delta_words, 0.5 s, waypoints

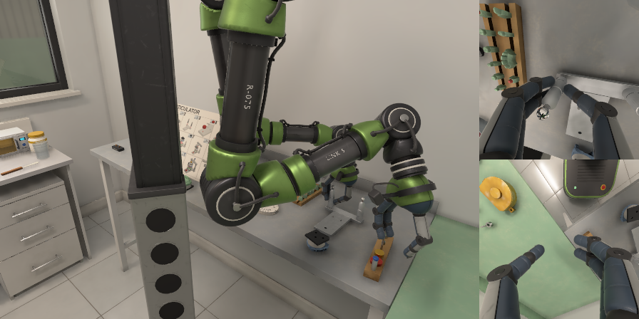R 325 417 519, 0 100 0, -32 0 95, 45, tips 0 -31 145, 12 30 147, -12 30 147. L 335 588 966, -18 97 19, 68 26 -69, 13, tips 0 15 146, 12 -15 147, -12 -15 146. Base. Camera 639, 0 41 91, 100 0 0

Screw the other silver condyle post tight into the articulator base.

R right 0 tipaway 0 close 1t500500500i500500500m500500500 L left 5 near 1 cw 66 close 13t500489496i500507497m500507498
